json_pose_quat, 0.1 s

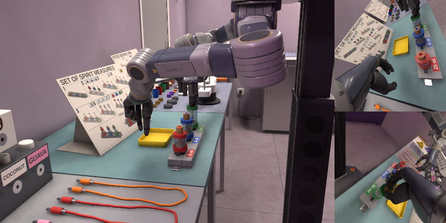R 298 -34 142, -1 0 -100, -25 97 0, 14, tips 16 31 124, 24 59 126, 6 62 125, -10 43 56, -22 42 51. L 393 270 133, 1 -1 -100, -50 87 -1, 30, tips 15 -24 124, 24 -69 126, 6 -70 125, -10 -40 66, -21 -39 60. Base. Camera 98 1115 447, 24 -93 -28, -97 -24 -4
{"right": {"position": [0.298, -0.034, 0.142], "rotation": [0.004, 0.126, -0.992, 0.002], "gripper": 0.014, "thumb": [0.016, 0.031, 0.124], "index": [0.024, 0.059, 0.126], "middle": [0.006, 0.062, 0.125], "ring": [-0.010, 0.043, 0.056], "little": [-0.022, 0.042, 0.051]}, "left": {"position": [0.393, 0.270, 0.133], "rotation": [0.002, -0.259, 0.966, -0.004], "gripper": 0.030, "thumb": [0.015, -0.024, 0.124], "index": [0.024, -0.069, 0.126], "middle": [0.006, -0.070, 0.125], "ring": [-0.010, -0.040, 0.066], "little": [-0.021, -0.039, 0.060]}, "base": [0.000, 0.000, 0.000]}

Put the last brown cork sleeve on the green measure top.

{"right": {"position": [0.298, -0.034, 0.141], "rotation": [0.004, 0.125, -0.992, 0.002], "gripper": 0.000, "thumb": [0.016, 0.035, 0.123], "index": [0.024, 0.057, 0.125], "middle": [0.005, 0.060, 0.124], "ring": [-0.011, 0.042, 0.056]}, "left": {"position": [0.392, 0.270, 0.133], "gripper": 0.031, "index": [0.024, -0.070, 0.126], "ring": [-0.010, -0.040, 0.065]}}
